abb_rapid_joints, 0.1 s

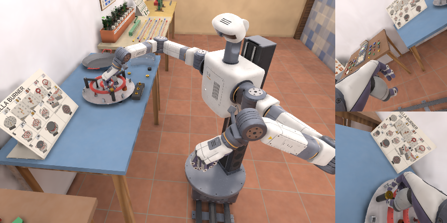R joints 92 68 -85 99 73 -64 32, 602 -371 113, 0 0 -100, 100 2 0, 9, tips 9 29 125, 20 62 126, 7 45 70, -10 42 62, -21 41 56. L joints 84 95 -55 116 102 -78 5, 420 410 223, 0 -1 -100, -94 34 0, 25, tips 15 -27 124, 24 -67 126, 7 -67 126, -10 -40 66, -21 -40 60. Torso joints 564. Base. Camera 709 778 819, -30 -72 -63, -92 39 -1
T_ROB_R: MoveAbsJ [92.0,68.3,-85.1,98.6,73.1,-64.4,32.4], vmax, fine, tool0;
T_ROB_R: g_MoveTo 9.3;
T_ROB_R: Set_thumb [8.8,29.0,124.6];
T_ROB_R: Set_index [20.1,61.8,125.6];
T_ROB_R: Set_middle [6.7,44.8,70.0];
T_ROB_R: Set_ring [-10.0,41.6,62.1];
T_ROB_R: Set_little [-21.5,40.8,55.8];
T_ROB_L: MoveAbsJ [84.2,94.8,-55.5,116.5,101.6,-78.3,5.0], vmax, fine, tool0;
T_ROB_L: g_MoveTo 25.0;
T_ROB_L: Set_thumb [14.8,-26.7,124.3];
T_ROB_L: Set_index [23.8,-66.8,125.5];
T_ROB_L: Set_middle [6.8,-66.6,125.6];
T_ROB_L: Set_ring [-9.8,-39.9,66.0];
T_ROB_L: Set_little [-21.2,-39.5,59.5];
Set_torso [563.8];
Set_base [0.0,0.0,0.0];

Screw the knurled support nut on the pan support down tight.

T_ROB_R: MoveAbsJ [92.0,68.3,-85.1,98.6,73.1,-64.5,32.4], vmax, fine, tool0;
T_ROB_R: g_MoveTo 0.0;
T_ROB_R: Set_thumb [17.7,39.4,121.4];
T_ROB_R: Set_index [17.5,52.5,122.6];
T_ROB_R: Set_middle [6.7,44.7,69.1];
T_ROB_R: Set_ring [-10.1,41.6,62.3];
T_ROB_R: Set_little [-21.1,40.9,55.7];
T_ROB_L: g_MoveTo 24.8;
T_ROB_L: Set_thumb [14.8,-26.4,124.5];
T_ROB_L: Set_ring [-9.8,-39.9,65.8];
T_ROB_L: Set_little [-21.5,-39.6,59.0];
